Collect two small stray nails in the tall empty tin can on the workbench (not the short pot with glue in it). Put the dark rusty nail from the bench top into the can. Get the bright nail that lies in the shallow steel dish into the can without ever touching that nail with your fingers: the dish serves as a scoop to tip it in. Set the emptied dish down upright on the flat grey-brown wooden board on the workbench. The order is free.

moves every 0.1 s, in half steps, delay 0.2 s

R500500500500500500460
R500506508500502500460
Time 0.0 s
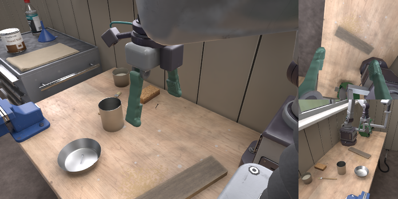C535 R497562326501600500568500573100

R501516522500502500460
R501530547500504500460
R501542570500508500460
R502550582500514500475
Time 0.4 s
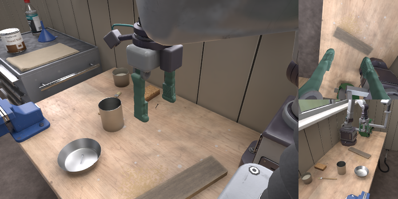C535 R498566331501600500569500572043

R503554588500518500500
R504554590500522500500
R502554590500526502500
R501552588500532502500
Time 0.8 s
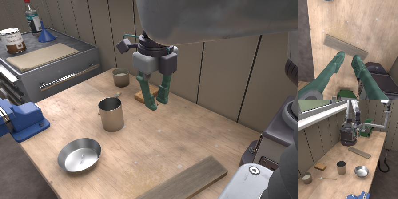C535 R498578350501600499578500562018

R502548582500536500500
R502544576498536500500
R501542572498536500500
R501540570500536500500
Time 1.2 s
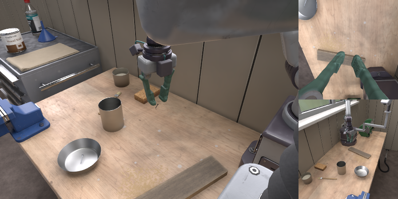C535 R499588368500600497592502540018

R500538566500536500500
R502538565500536500500
R500540568498536500500
R501542570498536500500
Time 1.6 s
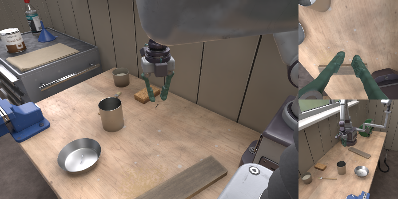C535 R499596381499600496599502517018

R501542572500536500500
R501546578500536500500
R500552584498534499500
R501554586498530499500
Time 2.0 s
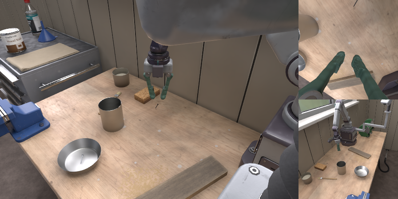C535 R500607400498600495599501486018

R501556588500526500500
R503560586500520500500
R502562584500514500500
R501564572502510500500
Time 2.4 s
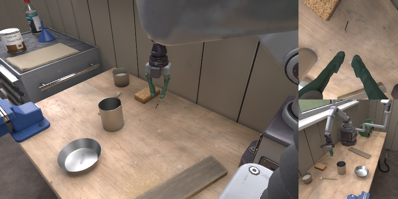C535 R500618417498600493595500467018

R500564556502506500500
R498554533
R500540515
R499524502
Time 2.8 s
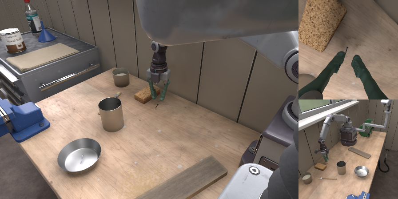C535 R501632431498600493592499461018

hold
hold
R500498500
hold
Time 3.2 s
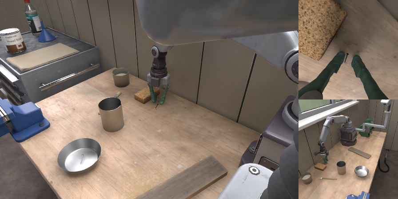C535 R501636432498600493592500461018

R498506500
R494516500
R493520498
R498516499
R500510500
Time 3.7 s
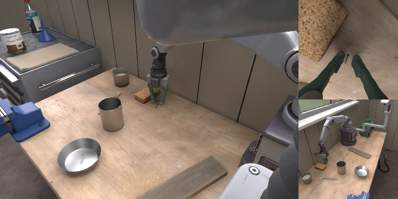C535 R500639431498600494592500461018

hold
hold
R500504500
R500506500
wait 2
R500506500500500500491
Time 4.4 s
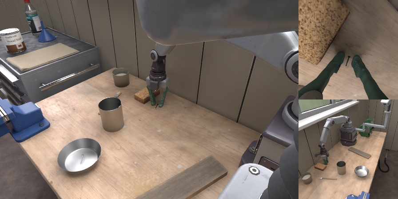C535 R500640431498600494592500461018

R500506500500500500491
R500506500500500502492
hold
hold
hold
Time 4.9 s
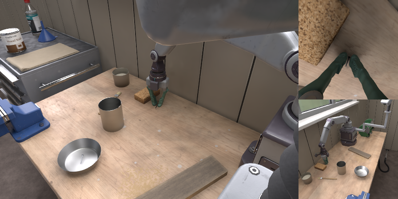C535 R500640431498600494592500461007

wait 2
R500504500500500500503
R500504500500500500503
R502504500498500500503
R504504499498500500496
hold
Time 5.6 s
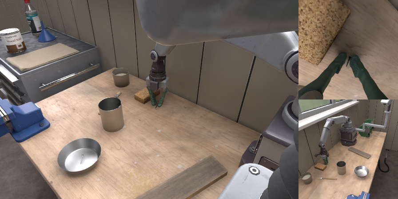C535 R499640432497600494592500461011

hold
hold
R500502500500500500497
hold
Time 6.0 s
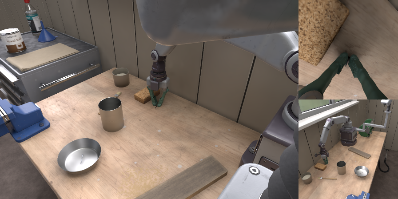C535 R500640431497600493592500461004

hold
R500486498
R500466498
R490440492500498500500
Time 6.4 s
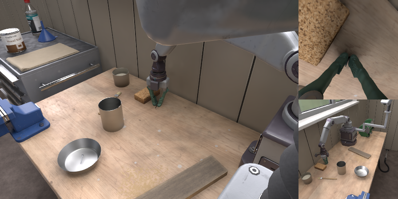C535 R500640431497600493592500461004

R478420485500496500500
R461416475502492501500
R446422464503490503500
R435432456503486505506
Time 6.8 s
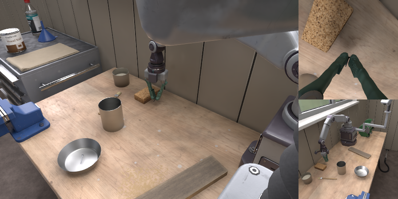C535 R497628430497600494593501462004

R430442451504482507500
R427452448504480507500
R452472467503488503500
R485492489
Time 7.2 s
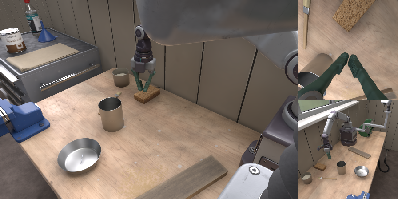C535 R482612419493600497597506474002

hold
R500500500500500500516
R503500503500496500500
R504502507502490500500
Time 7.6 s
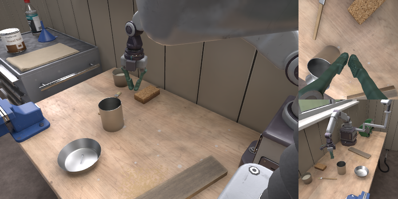C535 R477609416492600498597507478002

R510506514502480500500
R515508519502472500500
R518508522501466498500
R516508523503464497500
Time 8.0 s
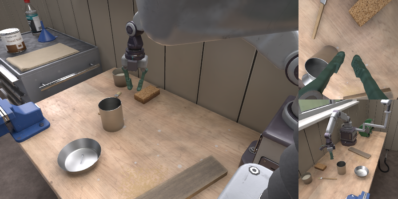C535 R479610419493600498599507489018

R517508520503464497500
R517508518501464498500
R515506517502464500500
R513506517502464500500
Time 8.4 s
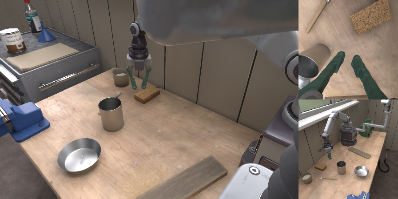C535 R483612423495600498599505516018

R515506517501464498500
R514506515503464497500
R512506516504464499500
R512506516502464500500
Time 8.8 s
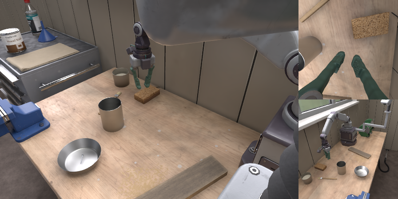C535 R486613427497600498590504543018

R515506517501464498500
R516506521501464498500
R516506523502464500500
R520508524502464500500
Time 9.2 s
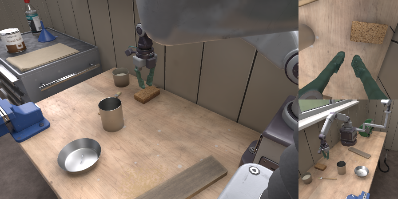C535 R489615431498600499575502566018

R523508527501466498500
R523508527501470498500
R520506522502478500500
R515504517502486500500
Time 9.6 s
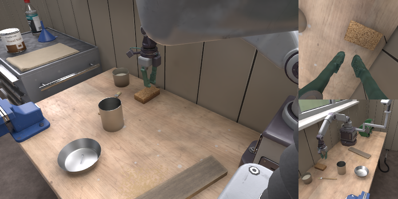C535 R493616435499600499557501582018

R506502509502492500500
R503500503
hold
R500500500
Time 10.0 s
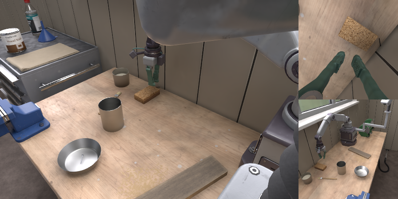C535 R496617439500600500546500589018

R498500500500502500532
R493500506502504501500
R487500514503506505500
R474500529507512513500
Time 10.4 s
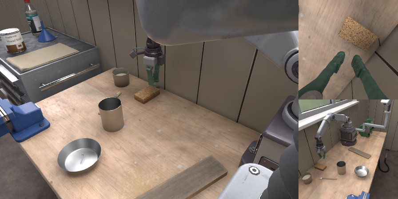C535 R496617439500600500547500588026

R461500543513518519500
R455504550516520523500
R451512553516520525500
R447530552519520526500
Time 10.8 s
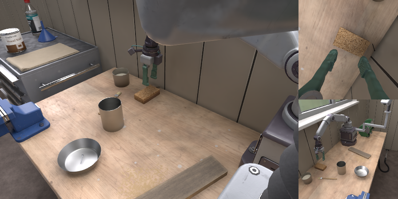C535 R491617445491599507554499584050

R447550550518518524500
R461558534513510517500
R483556515508504508500
R503544497
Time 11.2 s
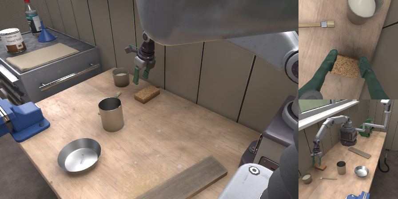C535 R480624457476595522567500575050

R518530483500500502500
R530518472
R537506466
R535500468
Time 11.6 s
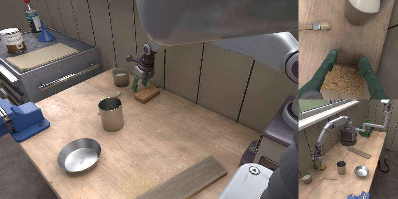C535 R480633457473593525568500573050

R527500475
R517502485
R507500494
hold
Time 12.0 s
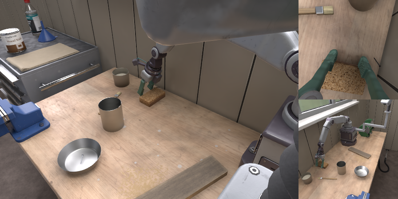C535 R487634450472593526568500573050

hold
R494500510500500500540
R488500519500500500540
R489500530497502497540
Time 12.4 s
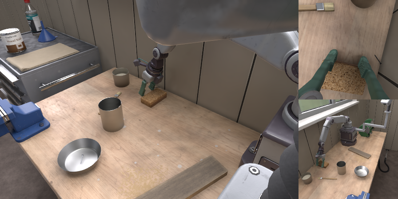C535 R487634450472593525568500573050

R491502537495502495538
R499508537492504494500
R506512533492504494500
R508514525495504495500
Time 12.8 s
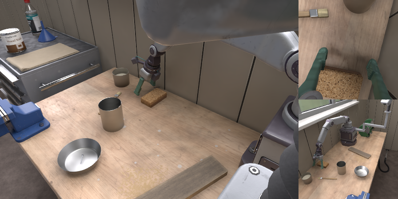C535 R485635457475594523569501573100

R505514513498502499500
R503508505
hold
hold
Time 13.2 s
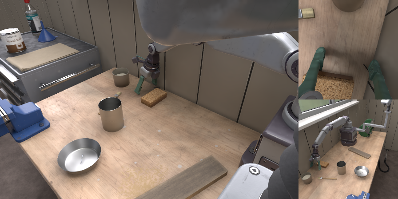C535 R487637461478596520570501571100

hold
R500504502
R503510505
R503514505
R502514501
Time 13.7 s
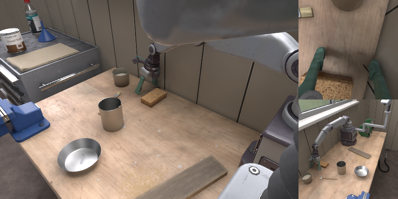C535 R487638461478596520570501571100

hold
hold
hold
R505502497
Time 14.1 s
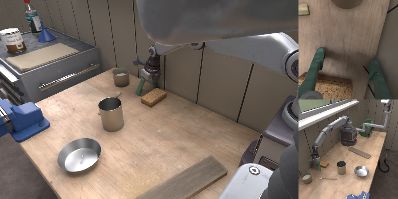C535 R487640462478596520570501571099

R508502492
R508500490
R505500488
R503500489
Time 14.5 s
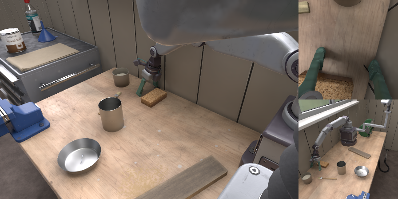C535 R488640461478595520570501571100

R501500489
R502500493
hold
hold
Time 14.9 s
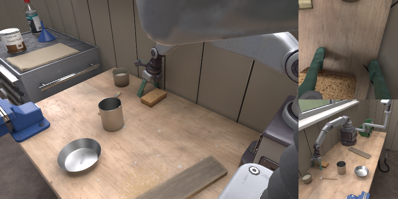C535 R489640458478596520570501571100

hold
R502502501
R505502503
R507502502
R507502496
R506502490
